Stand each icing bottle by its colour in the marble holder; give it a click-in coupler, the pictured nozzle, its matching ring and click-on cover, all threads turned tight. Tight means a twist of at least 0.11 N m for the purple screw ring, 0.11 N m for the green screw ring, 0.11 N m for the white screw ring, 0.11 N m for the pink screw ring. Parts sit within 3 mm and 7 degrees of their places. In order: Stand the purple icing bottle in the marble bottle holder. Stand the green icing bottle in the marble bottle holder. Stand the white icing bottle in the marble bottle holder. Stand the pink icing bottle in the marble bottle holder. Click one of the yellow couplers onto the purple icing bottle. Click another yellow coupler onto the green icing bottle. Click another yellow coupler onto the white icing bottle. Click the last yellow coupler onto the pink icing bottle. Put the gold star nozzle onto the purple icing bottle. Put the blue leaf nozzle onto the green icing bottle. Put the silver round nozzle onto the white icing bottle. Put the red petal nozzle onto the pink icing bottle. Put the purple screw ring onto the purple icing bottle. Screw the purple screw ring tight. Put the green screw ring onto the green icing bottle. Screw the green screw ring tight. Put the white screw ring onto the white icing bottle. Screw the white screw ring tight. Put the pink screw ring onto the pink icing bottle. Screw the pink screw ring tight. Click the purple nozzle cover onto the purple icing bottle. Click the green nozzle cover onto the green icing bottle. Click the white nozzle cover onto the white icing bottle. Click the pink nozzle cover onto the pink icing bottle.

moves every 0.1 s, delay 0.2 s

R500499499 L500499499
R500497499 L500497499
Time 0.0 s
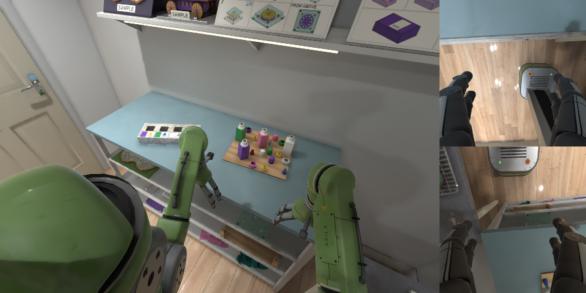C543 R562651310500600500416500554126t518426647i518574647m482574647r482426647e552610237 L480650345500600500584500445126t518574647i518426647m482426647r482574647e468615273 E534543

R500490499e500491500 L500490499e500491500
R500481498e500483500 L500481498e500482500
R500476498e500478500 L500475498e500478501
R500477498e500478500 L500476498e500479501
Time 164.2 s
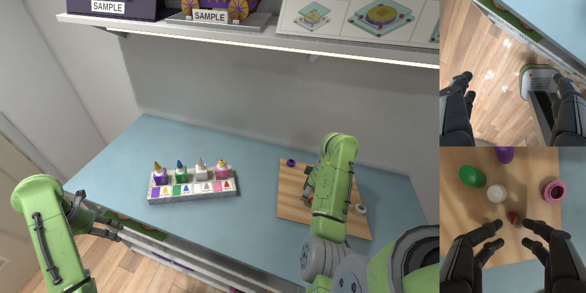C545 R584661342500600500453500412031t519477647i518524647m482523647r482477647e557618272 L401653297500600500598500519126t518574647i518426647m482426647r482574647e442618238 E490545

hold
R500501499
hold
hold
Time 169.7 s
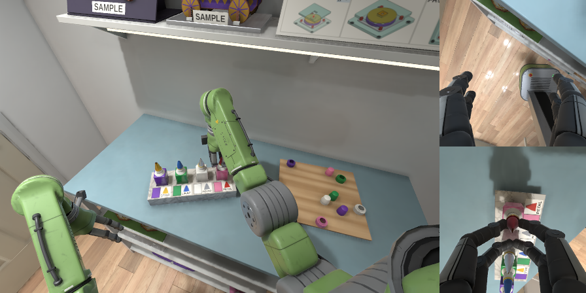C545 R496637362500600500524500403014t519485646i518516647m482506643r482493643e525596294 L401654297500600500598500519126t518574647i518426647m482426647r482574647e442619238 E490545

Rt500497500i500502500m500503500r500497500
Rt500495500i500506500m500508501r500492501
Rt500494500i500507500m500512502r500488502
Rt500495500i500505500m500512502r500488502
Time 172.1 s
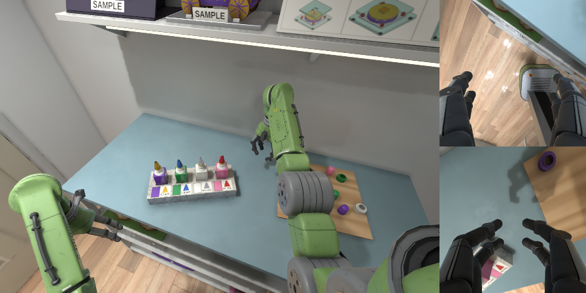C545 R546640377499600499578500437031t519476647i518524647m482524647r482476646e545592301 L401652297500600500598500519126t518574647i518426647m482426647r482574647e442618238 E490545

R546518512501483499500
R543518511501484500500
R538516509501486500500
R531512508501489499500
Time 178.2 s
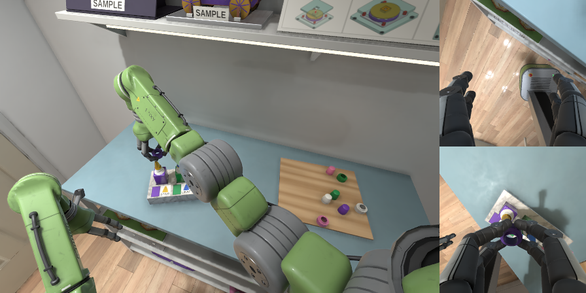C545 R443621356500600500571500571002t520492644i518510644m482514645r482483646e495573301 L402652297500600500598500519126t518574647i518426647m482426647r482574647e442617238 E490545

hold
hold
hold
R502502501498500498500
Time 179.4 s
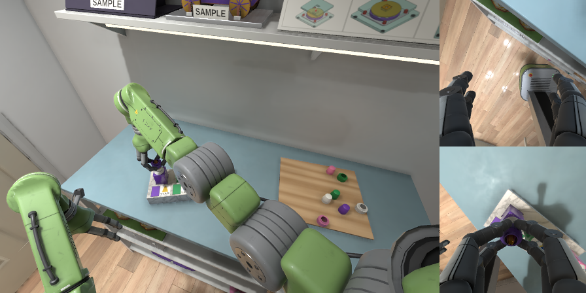C545 R441634356504600495569501572002t520492644i518510644m482514645r482483646e492577303 L401651297500600500598500519126t518574647i518426647m482426647r482574647e442616237 E490545

R503502499500544501500
R504501498500554501500
R503501497500556500500
R502501497500556500500
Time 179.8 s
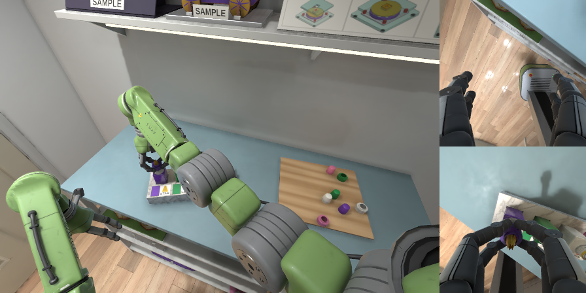C545 R441635356501600494593502537002t520492644i518510644m482514645r482483646e493582303 L401651297500600500598500519126t518574647i518426647m482426647r482574647e442616238 E490545

R502501497500557500500
R502501496499556500500
R502501496499556500500
R501501497500556500500
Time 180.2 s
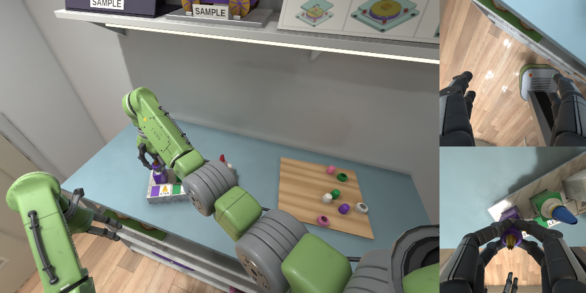C545 R441635355496600496590502456002t520492644i518510644m482514645r482483646e494589302 L401651297500600500598500519126t518574647i518426647m482426647r482574647e442616237 E490545

R500501497500557500500
R500501497500557500500
R500501497499556500500
R500501497499556500500
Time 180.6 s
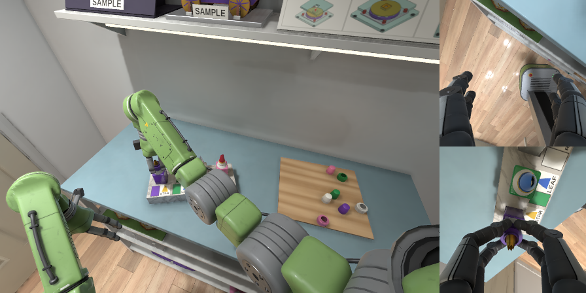C545 R441635355493600500529502404002t520492644i518510644m482514645r482483646e495596301 L401651297500600500598500519126t518574647i518426647m482426647r482574647e442616238 E490545

R499501498500557500500
R499501498500557500500
R499501499499556500500
R499501500499556500500
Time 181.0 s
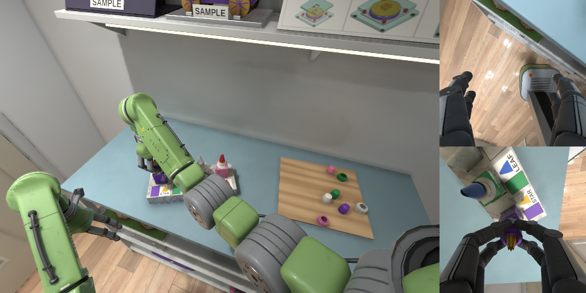C545 R440636354495600505449502414002t520492644i518510644m482514645r482483646e494599299 L401651297500600500598500519126t518574647i518426647m482426647r482574647e442616238 E490545

R499501500500556500500
R500502500500556500500
R500502500500557500500
R501501500500557500500
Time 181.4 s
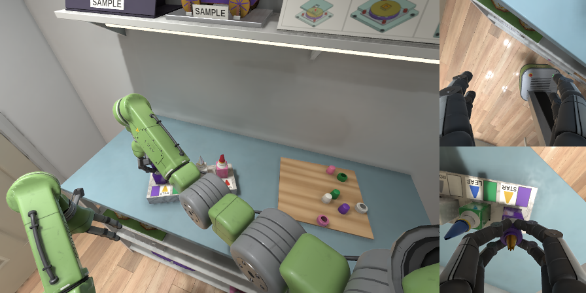C545 R440636355500600506402501479002t520492644i518510644m482514645r482483646e492598299 L401651297500600500598500519126t518574647i518426647m482426647r482574647e442616238 E490545

R501501500500556500500
R501501501500556500500
R501501501500556500500
R502501501500556501500
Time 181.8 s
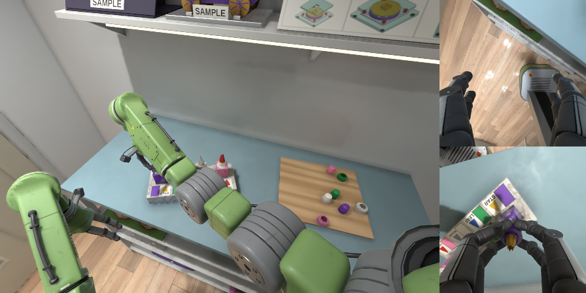C545 R439636355505600504419502558002t520492644i518510644m482513645r482482646e490594300 L401651297500600500598500519126t518574647i518426647m482426647r482574647e442616238 E490545

R503501500500553501500
R503501500500534500500
hold
hold
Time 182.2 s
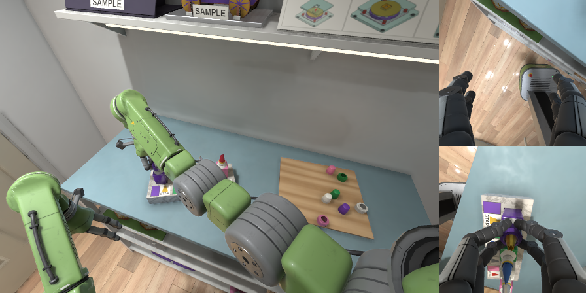C545 R440636356506600499482502598002t520492644i518510644m482513645r482482646e489589302 L401651297500600500598500519126t518574647i518426647m482426647r482574647e442616238 E490545

hold
R501502499t499502499i500492497m500489496r500515494
Rt499496501i500500499m500497499r500508498
Rt499489503i500509502m500506501r500499500
Rt499487502i500513502m500509501r500496500
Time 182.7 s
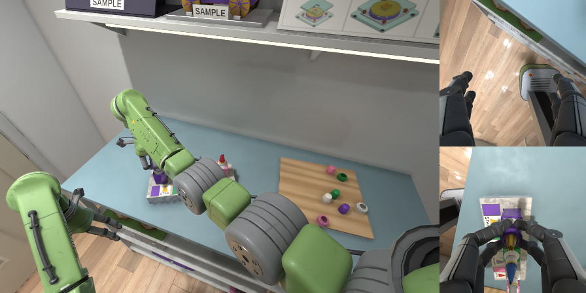C545 R440636356506600499486502599002t520492644i518510644m482513645r482482646e489588303 L401651297500600500598500519126t518574647i518426647m482426647r482574647e442616238 E490545

Rt499486503i500513503m500510502r500496500
Rt498490501i500507501m500506501r500496500
Rt499497500m500502500r500497500
Rt499501500
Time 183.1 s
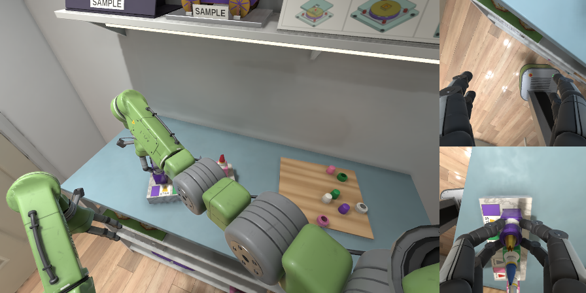C545 R440637356507600499486502599025t519479646i518520646m482521646r482479646e489588303 L401651297500600500598500519126t518574647i518426647m482426647r482574647e442616238 E490545

R503498497500489502500r500500501
R503498497500467506500t500502500r500501500
R503499498500452507500
R503499499500447504500
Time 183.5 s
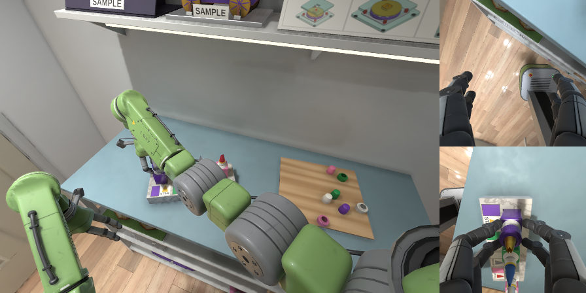C545 R440636356505600499480502598030t518477647i518523647m482523646r482476647e490590302 L402651297500600500598500519126t518574647i518426647m482426647r482574647e442616237 E490545

R503498499500446501500r500501500
R502498498500445499500
R502498498500446499500
R502498498500446500500
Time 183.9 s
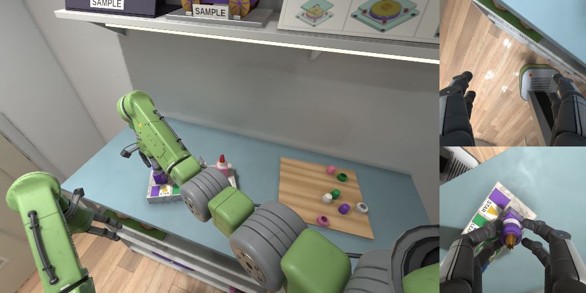C545 R440636355499600500418499558029t518478646i518523647m482523646r482477647e492595302 L401651297500600500598500519126t518574647i518426647m482426647r482574647e442616237 E490545

R502499498500446500500
R502499498500446500500
R502498498500446500500
R502498498500445500500
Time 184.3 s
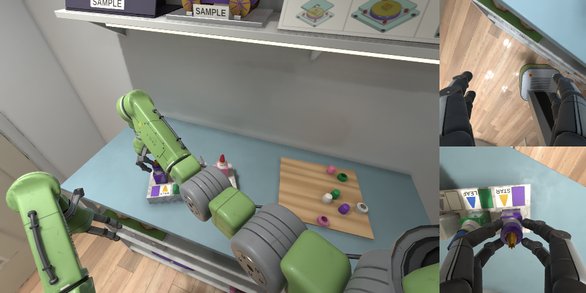C545 R440636355500600500402500481029t518478646i518523647m482523646r482477647e492594302 L401651297500600500598500519126t518574647i518426647m482426647r482574647e442616237 E490545

R502499498500445500500
R502499498500446500500
R502499499500446500500
R501499499500446500500
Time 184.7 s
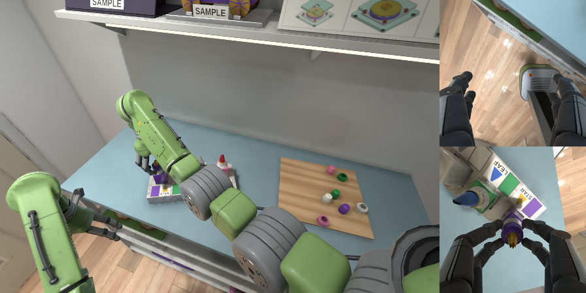C545 R440636355500600499446499416029t518478646i518523647m482523646r482477647e492592301 L401651297500600500598500519126t518574647i518426647m482426647r482574647e442616237 E490545

R501498499500446500500
R502499499500446500500
R502499499500446500500
R502499498500446501500
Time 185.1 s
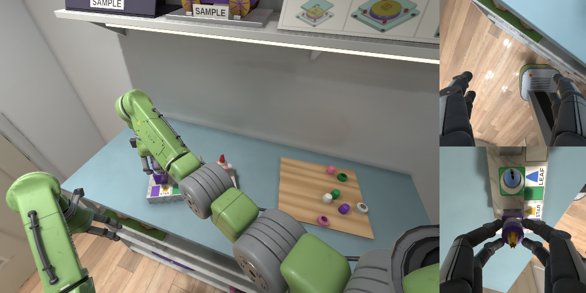C545 R440636355501600499513499401029t518478646i518523647m482523646r482477647e492590301 L401651297500600500598500519126t518574647i518426647m482426647r482574647e442616237 E490545

R501499498500446501500
R501499499500446500500
R502499499501446500500
R502499499500446501500
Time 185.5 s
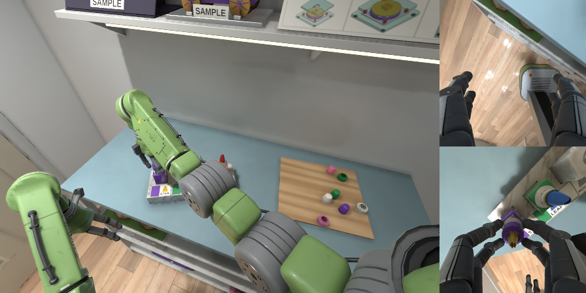C545 R440636355501600500586499449029t518478646i518523647m482523646r482477647e493587300 L401651297500600500598500519126t518574647i518426647m482426647r482574647e442616237 E490545

R502500499500458500500
R501498499500480500500
hold
hold
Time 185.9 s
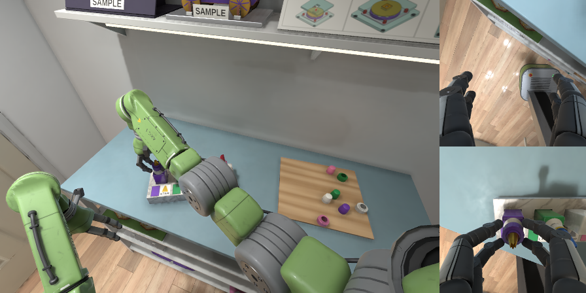C545 R441636355501600500598499520029t518478646i518523647m482523646r482477647e494584300 L401651297500600500598500519126t518574647i518426647m482426647r482574647e442616237 E490545

hold
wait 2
R503499498
R504499498
hold
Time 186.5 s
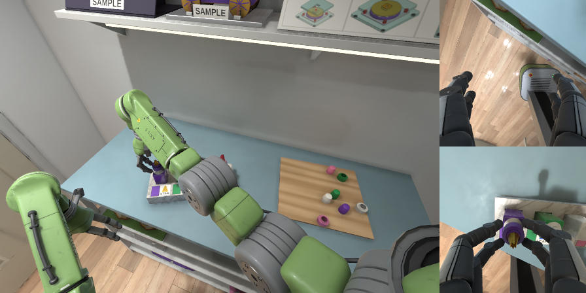C545 R440635355501600500597499525029t518478646i518523647m482523646r482477647e494584300 L401651297500600500598500519126t518574647i518426647m482426647r482574647e442616237 E490545

R502500499
hold
Rt500502500i500497500m500498500r500503500
Rt500505500i500492500m500493500r500505500
Ri500495500m500491500r500505500
Rt500505500i500495500m500496500r500505500
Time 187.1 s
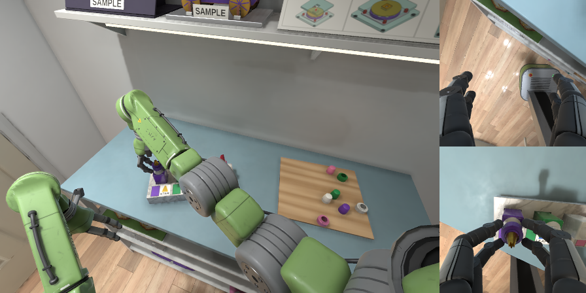C545 R441636355501600500597499524029t518478646i518523646m482522646r482478647e494584299 L401651297500600500598500519126t518574647i518426647m482426647r482574647e442616237 E490545

Rt500502500i500495500m500496500r500505500
Rt500502499i500496499m500498499r500504499
Rt500506497i500491496m500492497r500508496
Rt500508497i500490495m500491496r500510495
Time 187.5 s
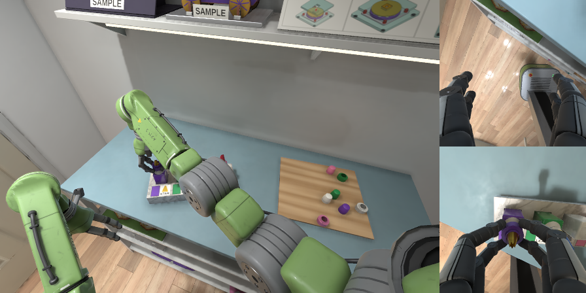C545 R441636355501600500597499524019t518482647i518517647m482516646r482484647e494584299 L401651297500600500598500519126t518574647i518426647m482426647r482574647e442616237 E490545

R501499499500503500500i500490496m500491497
R501499499501522500500
R502499499501544500500r500508497
R502499499500554501500i500489496m500491497r500509497
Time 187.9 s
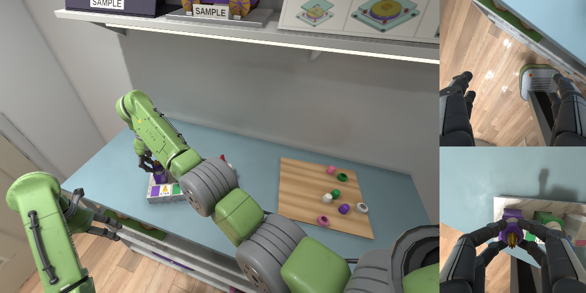C545 R441636355501600500597499523015t518484646i518515646m482514645r482486645e494584299 L401651297500600500598500519126t518574647i518426647m482426647r482574647e442616237 E490545

R502499499500556501500t500508497i500488495m500490496r500511496
R502499499500556500500t500509496i500486494m500488495r500512495
R502499499500556500500t500510496i500486494r500513495
R501499499500556500500
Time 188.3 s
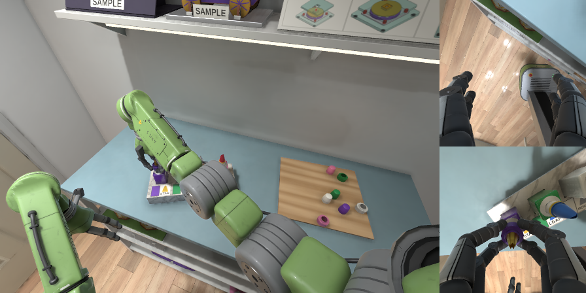C545 R441636355500600500588500453015t518484646i518515646m482513645r482486646e494588300 L401651297500600500598500519126t518574647i518426647m482426647r482574647e442616237 E490545

R501499499500555500500
R502499499500556500500
R502499499500556500500
R502499499500556500500
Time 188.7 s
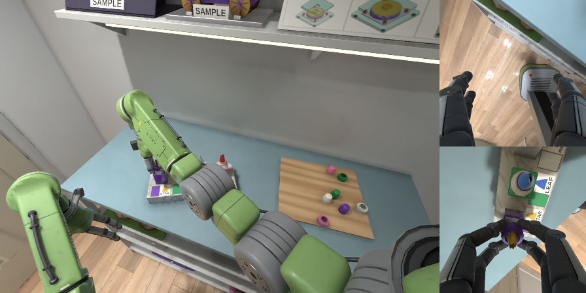C545 R441636355500600500525500403014t519484646i518515645m482513645r482486645e493591301 L402651297500600500598500519126t518574647i518426647m482426647r482574647e442616237 E490545

R502499498500556500500
R502499498500556500500
R501499498500556500500
R502499499500556500500
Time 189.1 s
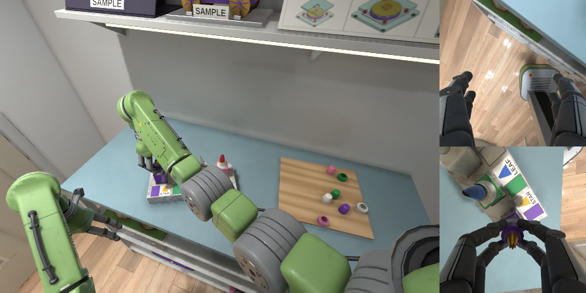C545 R441636355500600500445500417014t519484646i518515645m482513645r482486645e493593301 L402651297500600500598500519126t518574647i518426647m482426647r482574647e442616237 E490545

R502499499500556500500
R502499499500556500500
R502499498500556500500
R502499498500555500500
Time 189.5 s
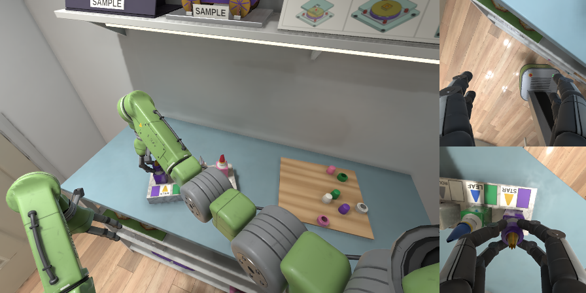C545 R441636355500600500401500484014t519484646i518515645m482513645r482486645e493595301 L401651297500600500598500519126t518574647i518426647m482426647r482574647e442616237 E490545

R502499498500556500500
R501499499500556501500
R501499499500556501500
R502499498500556500500
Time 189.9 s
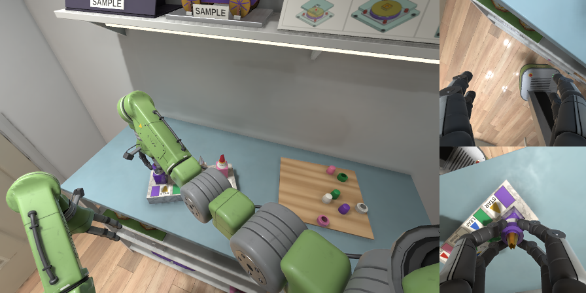C545 R441636355500600500422500562014t519484646i518515645m482513645r482486645e492596301 L401651297500600500598500519126t518574647i518426647m482426647r482574647e442616237 E490545

R502499498500552500500
R501499498500533500500
R502499499500512500500
Rt500507497i500488495m500491496r500510496
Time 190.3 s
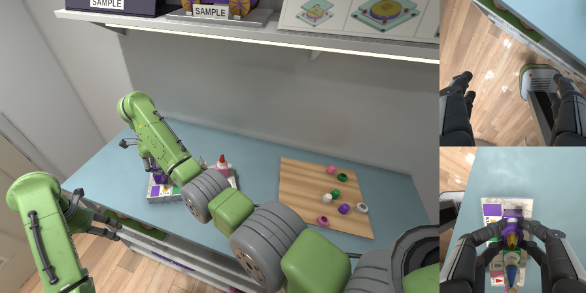C545 R441636355500600500491500600014t519485646i518515645m482513645r482486645e492597301 L401651297500600500598500519126t518574647i518426647m482426647r482574647e442616237 E490545

Rt500506498i501491497m501493498r501507498
Rt500504498i500493497m500495498r500506498
Rt500502499i500497499m500498499r500502499
R501499498t500499500i500500499m500500499r500500499
Rt500499500i500501500m500501500r500499500
Rt500498500i500501500m500501500r500498500
Rt500498500i500502500m500502500r500498500
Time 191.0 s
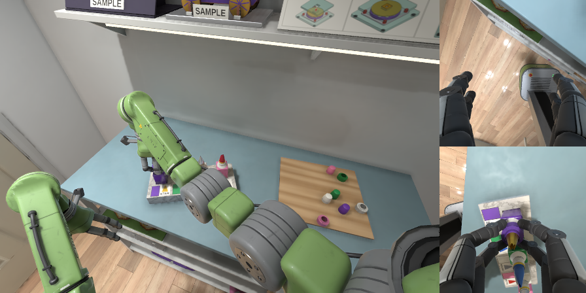C545 R441636355500600500502500600016t519484646i518516646m482514645r482485646e492596301 L401651297500600500598500519126t518574647i518426647m482426647r482574647e442616237 E490545

Rt500497500i500503500m500503500r500496500
Ri500503500m500504500r500497500
Rt500499500i500503500r500498500
Ri500501500
R502499499500496500500i500501500m500502500r500499500
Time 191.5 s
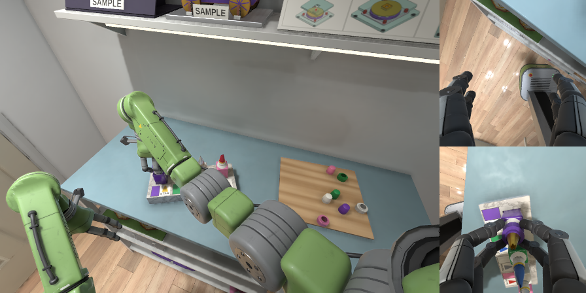C545 R441636355500600500502500600023t519480646i518519646m482517645r482481646e492596301 L401651297500600500598500519126t518574647i518426647m482426647r482574647e442616237 E490545

R502499499500477500500t500499501i500501501m500502501r500498501
R502498499500457500500t500498501i500502501m500503501r500497501
R502499499500447500500
R502499498500446501500
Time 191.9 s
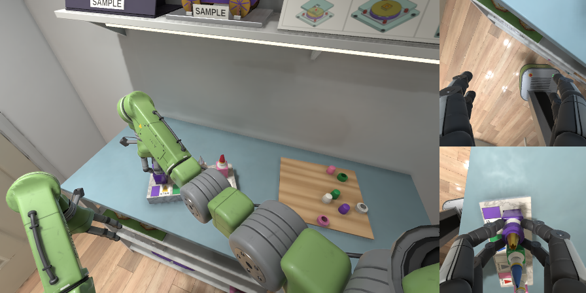C545 R441636355500600500488500599025t519480646i518521646m482520645r482480646e492596301 L401651297500600500598500519126t518574647i518426647m482426647r482574647e442616237 E490545

R502498499500445501500
R502499499500445500500
R502499499500445500500
R501499498500444500500
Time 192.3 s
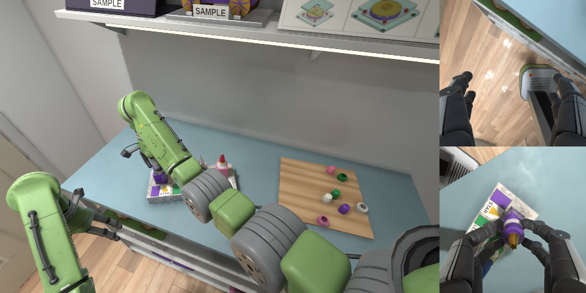C545 R441636355499600500427500568028t519478647i518522647m482522646r482478647e493596301 L401651297500600500598500519126t518574647i518426647m482426647r482574647e442616237 E490545

R501499498500445500500
R502499498500445500500
R502498499500444500500
R502498499500445500500
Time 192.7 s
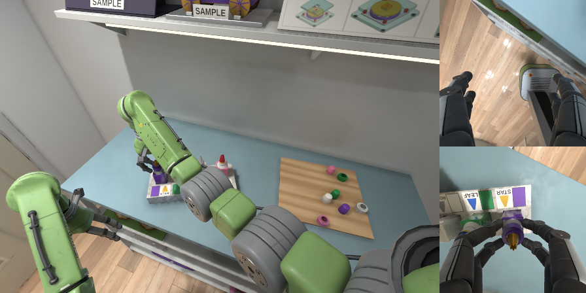C545 R441636355500600499401500483028t519478647i518522647m482522646r482478647e493594301 L401651297500600500598500519126t518574647i518426647m482426647r482574647e442616237 E490545

R501499499500445500500
R501499499500445501500
R502499499500445501500e500498499
R502499499501445500500
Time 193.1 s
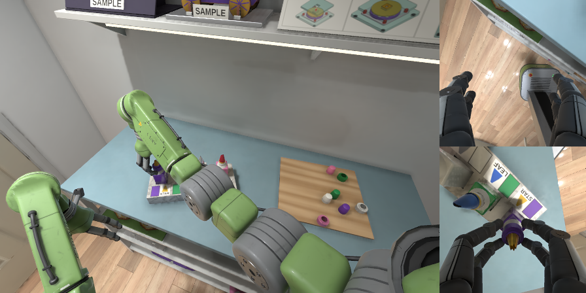C545 R441636355501600499446500416028t519478647i518522647m482522646r482478647e493592301 L401651297500600500598500519126t518574647i518426647m482426647r482574647e442616237 E490545

R502499499501445500500
R501499498500445500500
R502499499500445500500
R502499498500444500500
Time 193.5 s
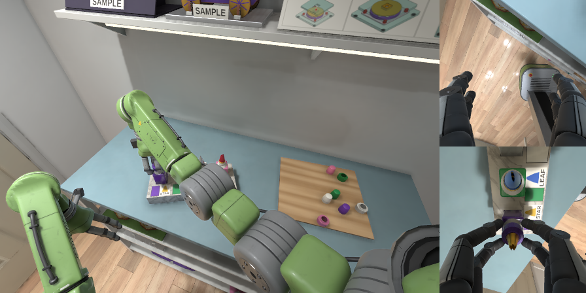C545 R441636355501600500524500403028t519478647i518522647m482522646r482478647e493591300 L401651297500600500598500519126t518574647i518426647m482426647r482574647e442616237 E490545

R502499499500445500500
R501499499500445500500
R501499499500445500500
R501499498500448501500
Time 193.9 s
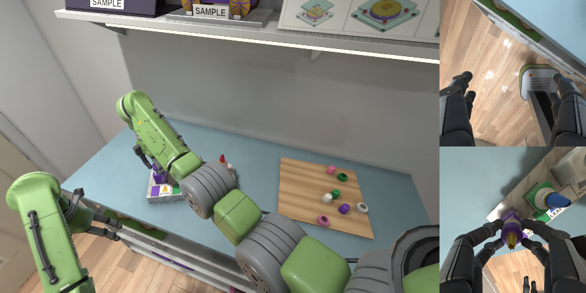C545 R441636355501600500587499451028t519478647i518522647m482522646r482478647e493587300 L401651297500600500598500519126t518574647i518426647m482426647r482574647e442616237 E490545

R502499499500467501500
hold
hold
R501499499
